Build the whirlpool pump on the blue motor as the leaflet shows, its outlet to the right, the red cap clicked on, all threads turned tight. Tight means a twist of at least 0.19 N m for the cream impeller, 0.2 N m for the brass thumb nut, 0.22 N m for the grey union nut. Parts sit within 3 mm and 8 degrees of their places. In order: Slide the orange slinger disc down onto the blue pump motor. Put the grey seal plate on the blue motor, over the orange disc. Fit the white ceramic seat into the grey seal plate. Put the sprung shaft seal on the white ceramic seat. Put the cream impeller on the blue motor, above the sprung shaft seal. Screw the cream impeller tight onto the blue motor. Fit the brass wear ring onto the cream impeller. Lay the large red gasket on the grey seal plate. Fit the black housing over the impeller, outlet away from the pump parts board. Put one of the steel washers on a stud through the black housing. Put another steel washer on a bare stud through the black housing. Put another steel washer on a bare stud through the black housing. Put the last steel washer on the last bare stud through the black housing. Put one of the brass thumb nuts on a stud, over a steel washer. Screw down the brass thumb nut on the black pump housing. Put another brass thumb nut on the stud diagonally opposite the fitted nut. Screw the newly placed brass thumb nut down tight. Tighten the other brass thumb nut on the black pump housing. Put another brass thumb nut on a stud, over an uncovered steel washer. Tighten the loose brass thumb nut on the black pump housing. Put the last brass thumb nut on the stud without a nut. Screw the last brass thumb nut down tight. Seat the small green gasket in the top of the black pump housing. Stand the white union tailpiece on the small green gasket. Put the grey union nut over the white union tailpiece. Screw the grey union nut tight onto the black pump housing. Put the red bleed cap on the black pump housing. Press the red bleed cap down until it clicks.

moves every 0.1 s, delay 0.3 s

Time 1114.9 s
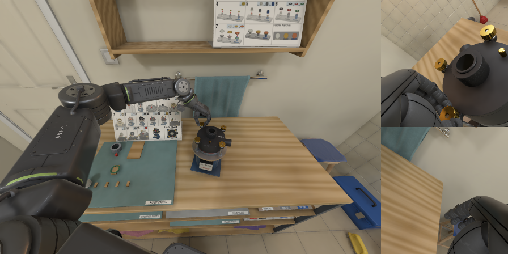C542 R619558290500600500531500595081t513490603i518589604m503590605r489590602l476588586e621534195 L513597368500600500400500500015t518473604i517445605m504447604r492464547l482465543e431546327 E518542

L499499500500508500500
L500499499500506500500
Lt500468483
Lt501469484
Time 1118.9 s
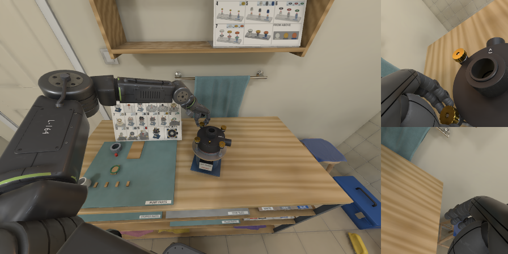C542 R619557290500600500531500595081t513490603i518589604m503590605r489590602l476588586e621534195 L513597368500600501409500459020t512476605i520443605m505443605r492466555l482467550e427537324 E518542

Lt503475489i498514495m500515493l501499498
Lr500500498
L498499499500501500500t503472487i498515494m500516492r500500498l500500498
L499499499500509500500t503470486i497516494m500517492r500500498l500500498
L499499499500517500500t503467483i496518493m499519491r500500498
L499499499500519500500r500500498l500500498
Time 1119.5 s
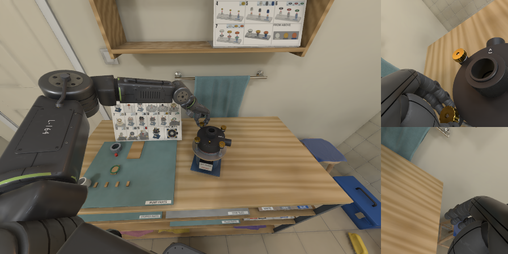C542 R619557290500600500531500595081t513490603i518589604m503590605r489590602l476588586e621534195 L513597368500600501409500459016t513474604i521447605m505446605r492466552l483466547e427537324 E518542

L498499499500517500500t502469485i497516494m499517492r500500498
L499499499500514500500t500475489i498515494m504509495r500500498l500500498
L499499499500513500500t499478491i498514495m505507497l500499499
L500499498500512500500t497476490i496516494m503509496r499499499
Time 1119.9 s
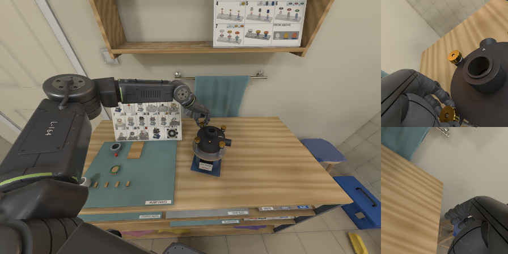C542 R619557290500600500531500595081t513490603i518589604m503590605r489590602l476588586e621534195 L513597368500600501405500470013t514474604i520446605m501450604r492466550l482466545e427540325 E518542

L500499497500512500500t496474488i496517493
L500499496500509500500t495472487i496519493m501511495l500499499
L500499496500508500500m501510495r500499499
L500499496500506500500t494471486m501511495e504500501
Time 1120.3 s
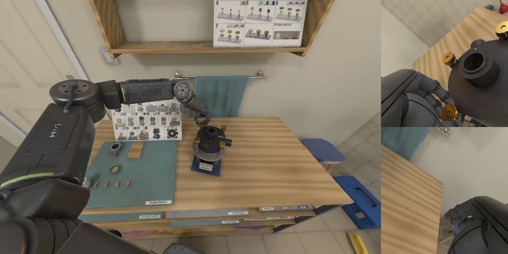C542 R619557290500600500531500595081t513490603i518589604m503590605r489590602l476588586e621533195 L513597368500600501401500484014t518474604i521445605m504449605r492466548l482466543e428543325 E518542

L500499496500505500500i498520492r500499499
L500499496500505500500t493471486
L500499496500505500500t492471486
L499499498500499500500
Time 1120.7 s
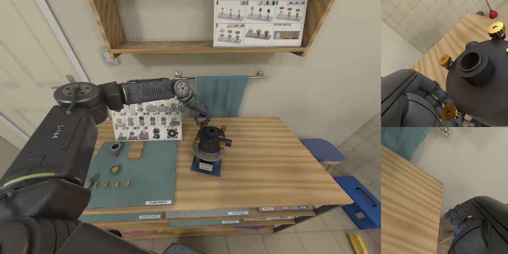C542 R619557290500600500531500595081t513490603i518589604m503590605r489590602l476588586e621533194 L513597368500600501400500492014t518474604i520444606m504450604r491465547l482465542e429545326 E518542

L499499498500498500500
hold
hold
Lt492471486i494518493m500511495
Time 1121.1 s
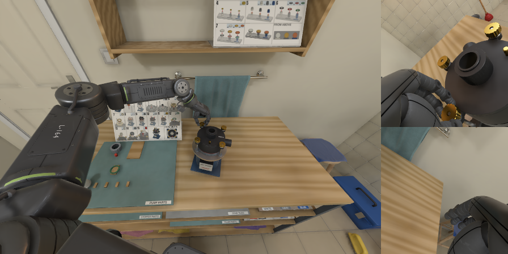C542 R619557289500600500531500595081t513490603i518589604m503590605r489590602l476588586e621534194 L513597368500600501400500495014t517474604i523446605m505449605r491464547l482465542e429545326 E518542

L499499499500500500500
Lt491472486i495518493m500510495
hold
hold
